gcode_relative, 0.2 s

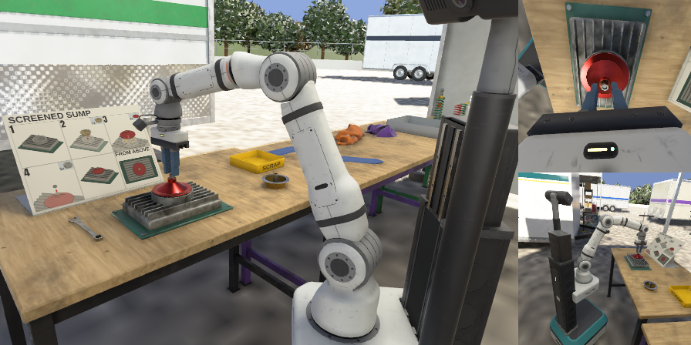R 532 -265 130, -1 0 -100, 83 -55 -1, 24. Base. Camera 213 685 461, 7 -94 -32, -100 -8 3

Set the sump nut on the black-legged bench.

G91 G1 X-0.3 Y0.0 Z-2.7 A0.0 B-0.2 C-0.3 S24.0
